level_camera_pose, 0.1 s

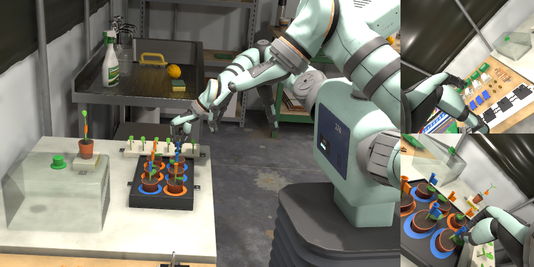R -29 594 1283, -5 100 -6, -100 -5 5, 0, tips 13 34 105, 14 45 105, 5 38 53. L 90 270 669, 0 100 0, 99 0 13, 81, tips 13 10 103, 18 -89 104, 3 -90 105. Base. Camera 704, 3 40 92, 100 -7 0
R493649571495600494400495505000t500500500i500500500m500500500 L522568417500600500599500513081t500500500i500500500m500500500 B500500500

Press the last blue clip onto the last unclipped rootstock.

R493648571t502507498i501494498m500499500
